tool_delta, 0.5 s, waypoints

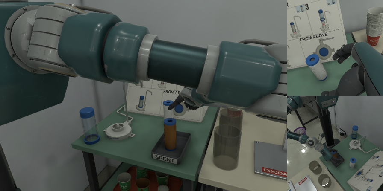R 113 336 746, -49 68 55, 75 0 66, 72, tips 15 3 124, 24 90 125, 7 90 125, -10 40 66, -22 40 58. Camera 499, -3 37 93, 100 7 0

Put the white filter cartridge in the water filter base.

R511570568511507491499t500500500i500499500m500500500r500500501l501499501
